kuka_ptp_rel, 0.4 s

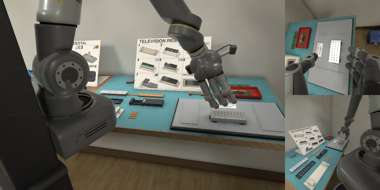R joints 9 12 -24 135 -99 -5 -132, 498 -269 151, 46 -29 -84, -83 -46 -30, 92, tips 0 -59 176, 30 57 178, 0 57 178, -30 56 178. Torso joints 730. Base. Camera -167 -505 463, 66 62 -42, 66 -75 -8

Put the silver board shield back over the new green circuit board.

END
